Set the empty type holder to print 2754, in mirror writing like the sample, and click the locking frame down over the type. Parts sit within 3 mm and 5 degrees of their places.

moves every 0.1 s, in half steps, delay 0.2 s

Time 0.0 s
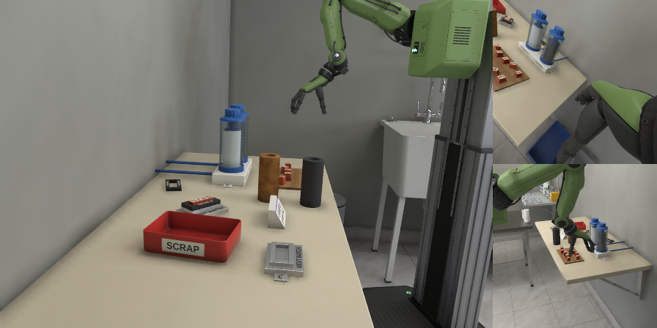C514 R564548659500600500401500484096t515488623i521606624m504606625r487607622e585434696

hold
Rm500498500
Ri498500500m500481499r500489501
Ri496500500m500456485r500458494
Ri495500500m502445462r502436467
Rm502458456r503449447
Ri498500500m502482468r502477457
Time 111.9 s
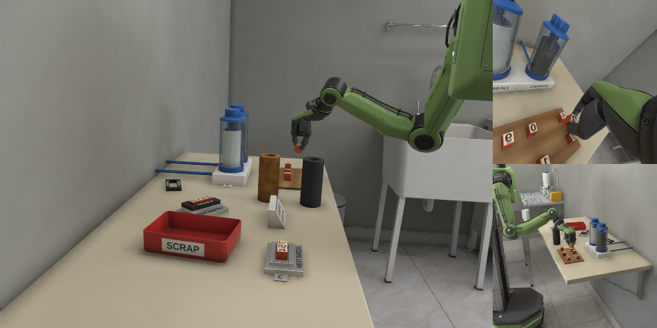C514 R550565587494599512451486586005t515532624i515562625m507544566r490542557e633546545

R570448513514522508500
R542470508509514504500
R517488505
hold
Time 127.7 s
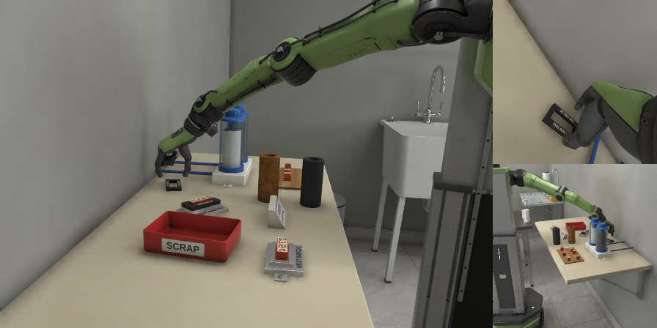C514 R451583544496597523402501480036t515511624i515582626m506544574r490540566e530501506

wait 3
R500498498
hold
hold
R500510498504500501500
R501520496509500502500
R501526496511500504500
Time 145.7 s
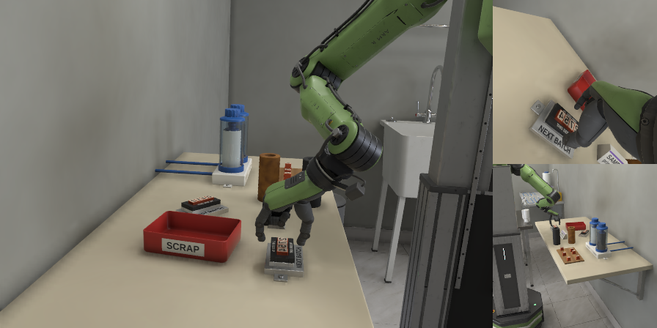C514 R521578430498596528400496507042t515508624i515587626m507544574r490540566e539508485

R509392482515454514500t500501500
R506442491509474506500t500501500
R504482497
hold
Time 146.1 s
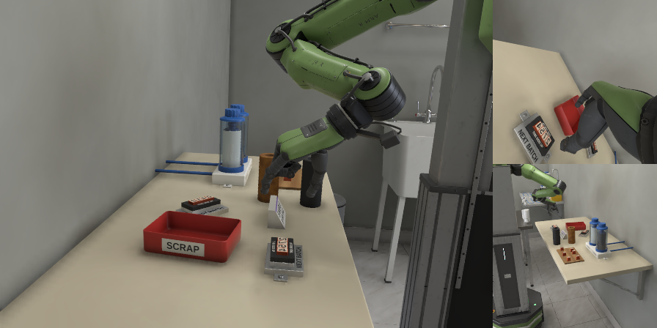C514 R522553426479592533404488474048t515503624i515590626m507544574r490540566e524491481

hold
hold
hold
hold
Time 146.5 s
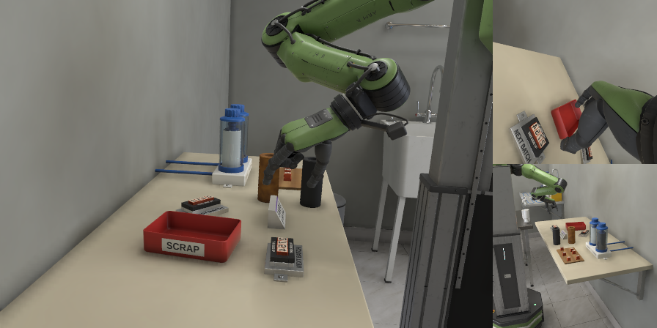C514 R523551426477591534405487470048t515504624i515590626m507544574r490540566e523490480

hold
hold
hold
hold
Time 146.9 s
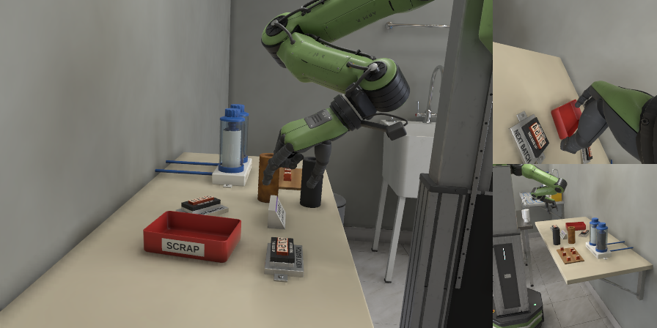C514 R523551426477591534405488470048t515504624i515590626m507544574r490540566e523490480

hold
hold
hold
hold
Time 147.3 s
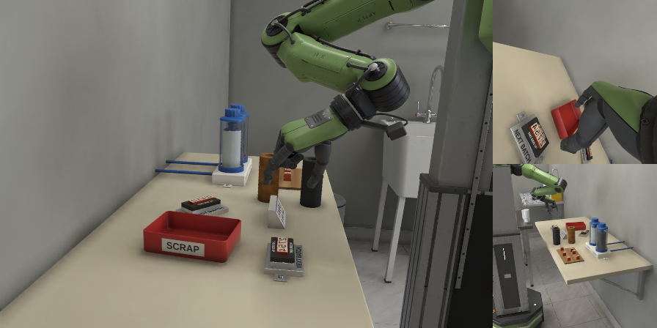C514 R523551426477591534405488470048t515504624i515590626m507544574r490540566e523490480

done
